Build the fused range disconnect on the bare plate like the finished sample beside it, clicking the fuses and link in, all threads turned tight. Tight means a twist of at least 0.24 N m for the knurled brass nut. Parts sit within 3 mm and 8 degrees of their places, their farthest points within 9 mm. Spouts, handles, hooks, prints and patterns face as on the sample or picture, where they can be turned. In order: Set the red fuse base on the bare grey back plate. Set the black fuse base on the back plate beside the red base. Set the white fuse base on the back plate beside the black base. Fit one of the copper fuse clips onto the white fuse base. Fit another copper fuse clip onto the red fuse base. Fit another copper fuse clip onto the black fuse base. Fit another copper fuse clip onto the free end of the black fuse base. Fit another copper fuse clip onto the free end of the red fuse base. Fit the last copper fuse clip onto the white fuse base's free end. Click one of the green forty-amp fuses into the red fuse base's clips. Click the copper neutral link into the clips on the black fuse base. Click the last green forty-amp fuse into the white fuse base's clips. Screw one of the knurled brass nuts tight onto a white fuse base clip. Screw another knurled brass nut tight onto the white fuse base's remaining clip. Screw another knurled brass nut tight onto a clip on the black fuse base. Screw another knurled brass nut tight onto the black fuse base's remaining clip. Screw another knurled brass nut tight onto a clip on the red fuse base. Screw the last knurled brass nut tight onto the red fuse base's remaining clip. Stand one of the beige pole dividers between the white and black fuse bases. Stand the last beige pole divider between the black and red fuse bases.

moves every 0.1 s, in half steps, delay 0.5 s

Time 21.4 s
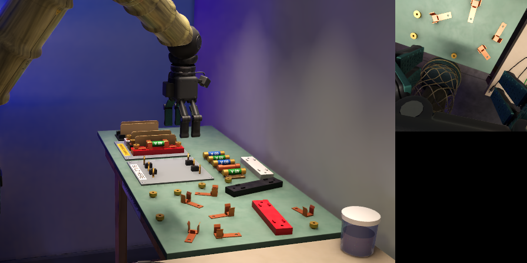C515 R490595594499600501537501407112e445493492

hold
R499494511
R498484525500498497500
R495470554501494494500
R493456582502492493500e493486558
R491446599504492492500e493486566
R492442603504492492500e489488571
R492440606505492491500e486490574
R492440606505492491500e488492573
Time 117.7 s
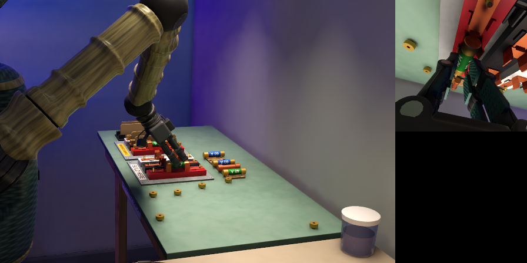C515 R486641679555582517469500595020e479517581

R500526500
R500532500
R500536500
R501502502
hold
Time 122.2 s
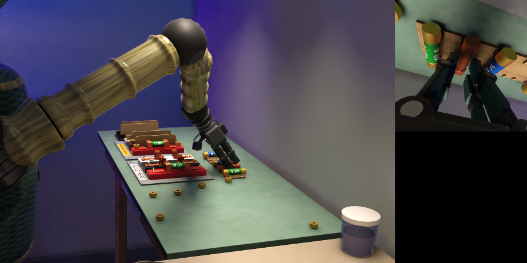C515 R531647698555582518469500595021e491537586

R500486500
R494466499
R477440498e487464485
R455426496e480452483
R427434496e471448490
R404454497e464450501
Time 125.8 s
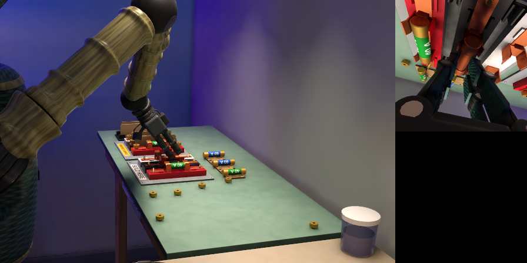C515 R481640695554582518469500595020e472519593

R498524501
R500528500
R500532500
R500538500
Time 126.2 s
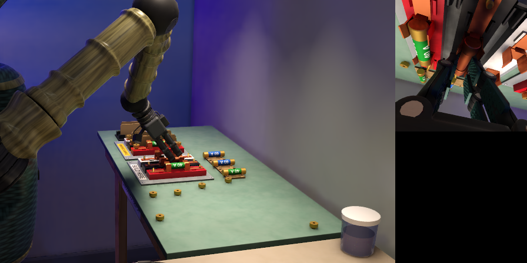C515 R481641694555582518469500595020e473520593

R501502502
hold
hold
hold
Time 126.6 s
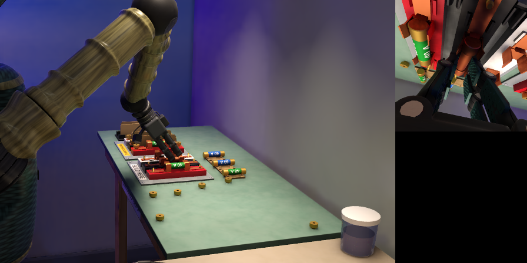C515 R481641694555582518469500595020e473520594

hold
hold
R500500500
hold
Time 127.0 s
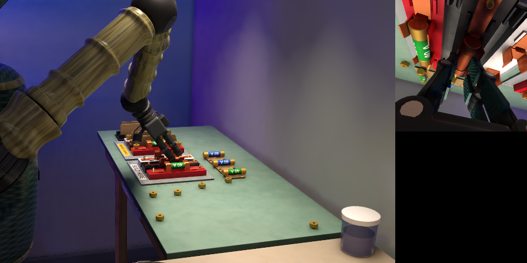C515 R481641694555582518469500595020e472520593

hold
hold
R500500500500500500511
hold
R498502501
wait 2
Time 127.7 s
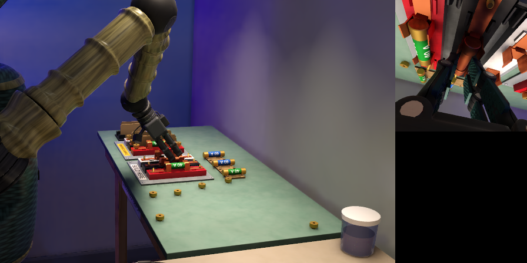C515 R481641694555582518469500595020e472519593

hold
R499482498
R506464498500500500506
R533452493e513484466
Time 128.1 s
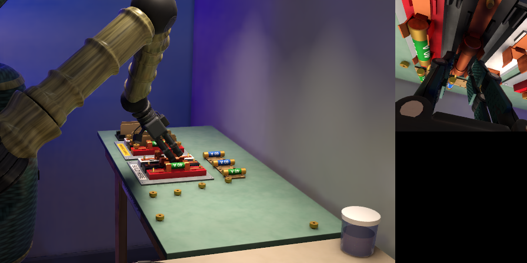C515 R481641695554582518469500595032e472520594

R566452489e528492453
R597468485e539502450
R610488481e545514454
R615500479e546520459
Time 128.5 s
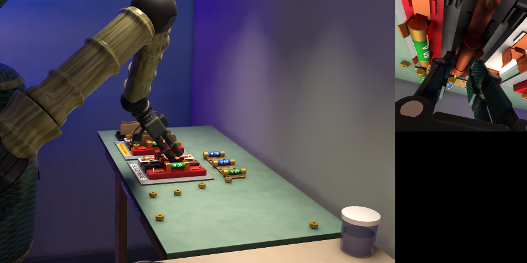C515 R482638694555582518469500595035e472517592

R617502481e545524463
R612508482e541528468
R602518482e538532474
R582532486e531534487
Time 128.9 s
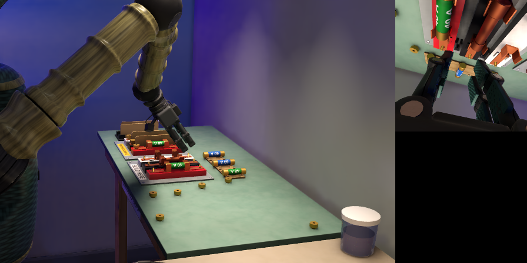C515 R500631691554582518469500595038e479518582

R556540489e524532498
R529538494e514524504
R510528499e506516508
R500514500
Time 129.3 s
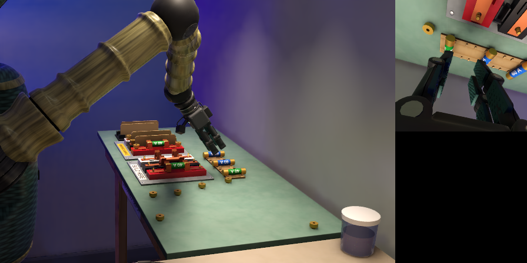C515 R525633687554582518469500595038e489524575

hold
hold
hold
R506512501
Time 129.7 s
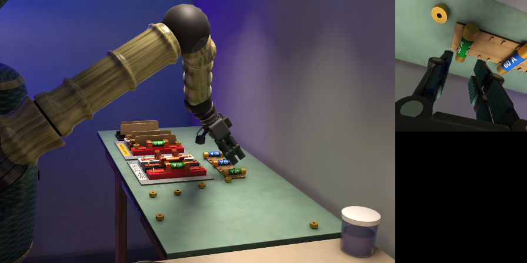C515 R533640686554582518469500595038e493530575

R508522501
R506528501
R502526499500500500462
R499516498
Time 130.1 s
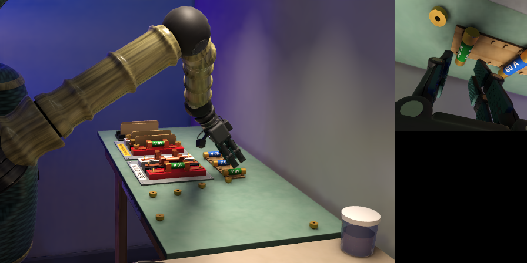C515 R533641686554582518469500595038e493530575

R500506500
R500502500
Re506506498
hold
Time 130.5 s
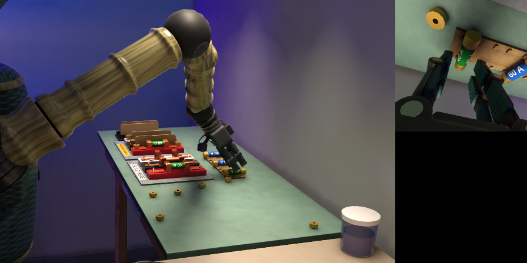C515 R534647686554582518469500595036e493532577

hold
hold
hold
R498486501
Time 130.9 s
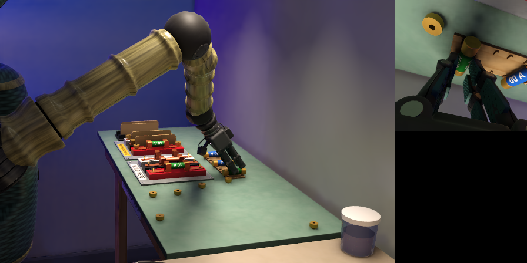C515 R534648686554582518469500595020e494533577

R495466504
R478440511e484468493
R454426517e476462496
R429436528e465462514
R408456540e459468532
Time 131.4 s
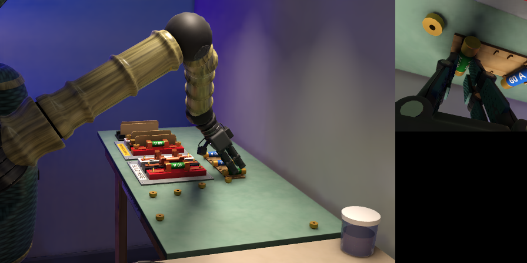C515 R534647686554582518469500595020e494533576

R397476545e456476544
R395488546e456484550
R394496544e454488551
R395500543e454492554
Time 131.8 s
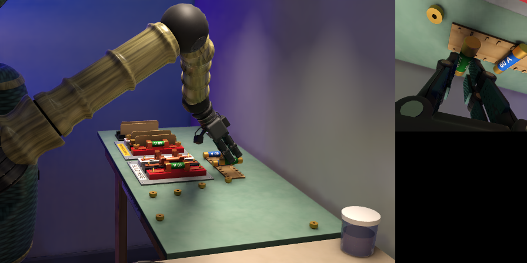C515 R528634688554582518469500595020e488525576

R398500543e454494551
R404502541e456498550
R419506534e462502545
R438512526e470504536
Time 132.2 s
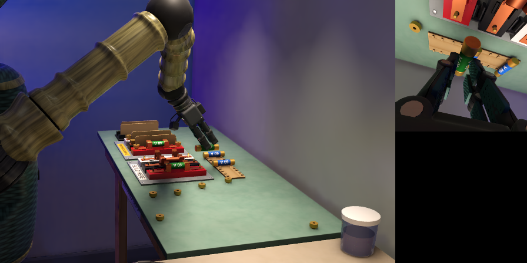C515 R505630698555582518469500595020e478521587

R460516515e482508525
R481518508e493510516
R494512502
hold
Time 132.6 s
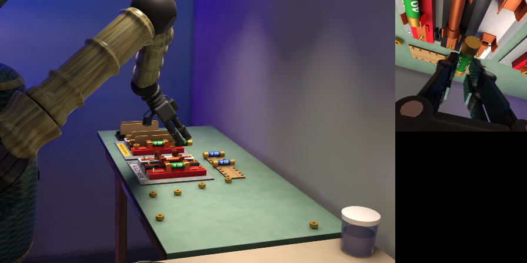C515 R482630708555582517469501595020e469520598

hold
hold
R500500500
R500504500
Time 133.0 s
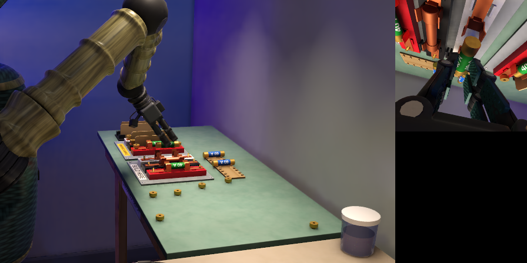C515 R476634710555582518469500595020e466522602

R499508498
R497510500
R498510501
R500510500
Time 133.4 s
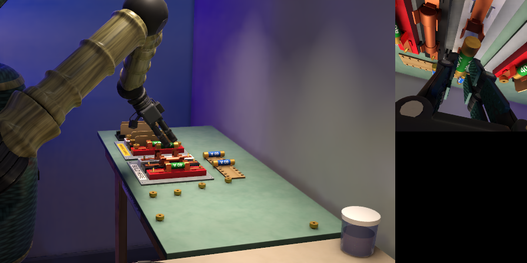C515 R476634710554582518469500595020e466521602

R500510500
R499510498
R500510500
R498510501
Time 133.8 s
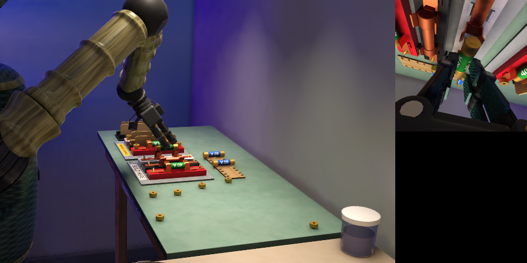C515 R476636710554582518469500595020e466522603

R500510500
R499510498
R499510498e507508502
R500510500
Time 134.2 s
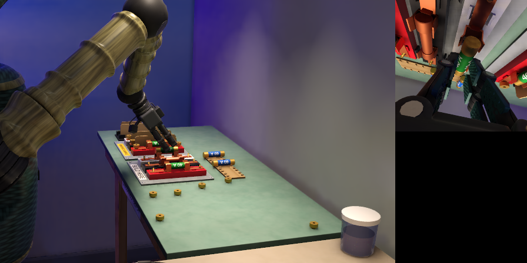C515 R476638710554582518469500595020e466523603

R500510500
R500510500
R499512498
R500516500
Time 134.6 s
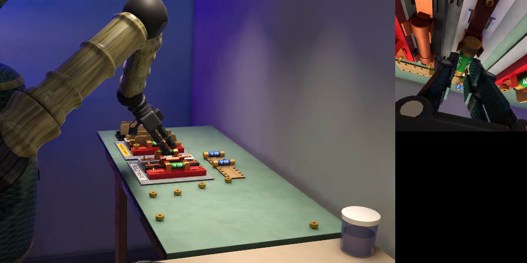C515 R476641710554582518469500595020e467524604

R500522500
R500526500
R500530500
R500534500
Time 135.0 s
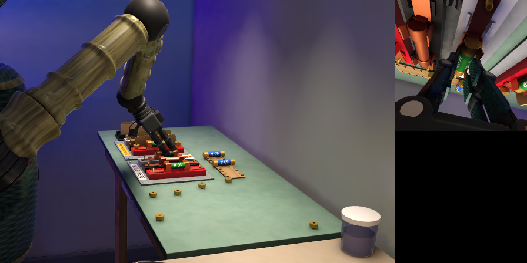C515 R476641710554582518469500595020e467525605

R503502503
R501502502
hold
hold
hold
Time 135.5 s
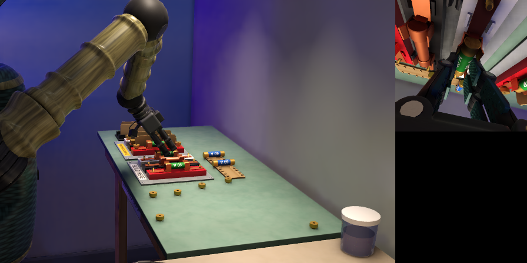C515 R476641710554582518469500595020e467525605

hold
R500500500
hold
hold
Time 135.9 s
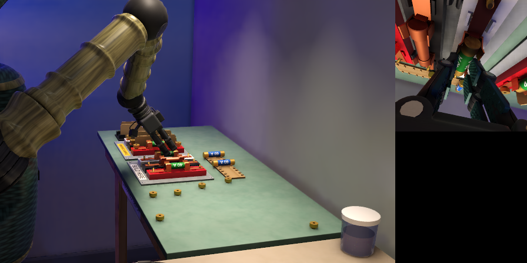C515 R476641710554582518469500595020e466525605

hold
hold
R500500500500500500511
R497502500
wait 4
R500482500
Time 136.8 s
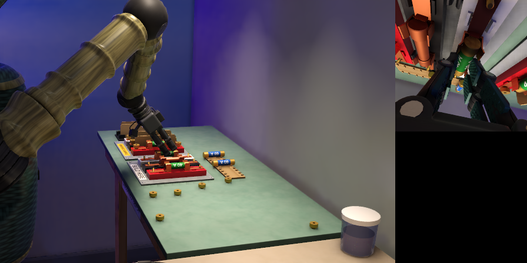C515 R476641710554582518469500595024e466524605

R501464494500500500507
R497452466498498507500e520470452
R493454433496494514500e540464423
R495470403494492518500e553466404
R492490387491490520500e561478395
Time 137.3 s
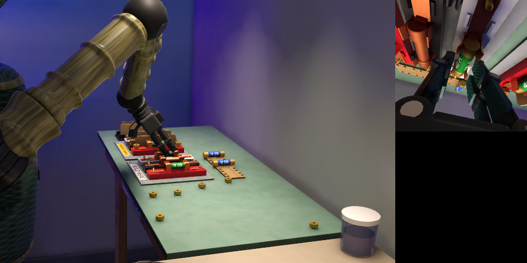C515 R476641710554582518469500595031e466524604

R489500384489490525500e565490391
R488502382487490529500e567500387
R488502380486488527500e567508387
R490504378486488527500e564518387
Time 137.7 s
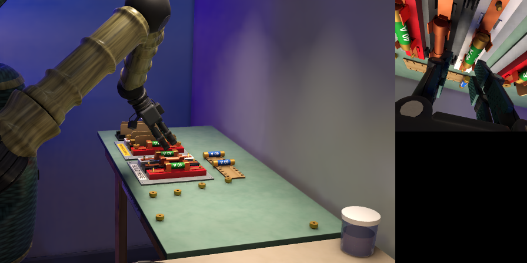C515 R475632700549586518466500594038e472516590

R488508380485488528500e560524388
R488516382483488527500e553532395
R490526388485490523500e547536406
R491538398487492522500
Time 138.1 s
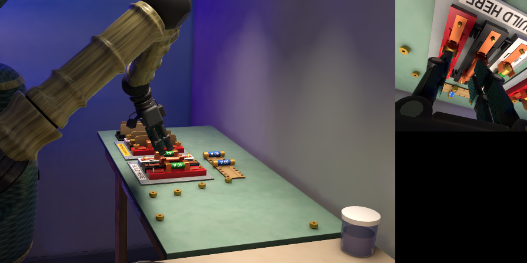C515 R473631672529595514457500590038e486515566

R493548423488492517500
R495554450492494512500
R495546475494496508500
R497534490
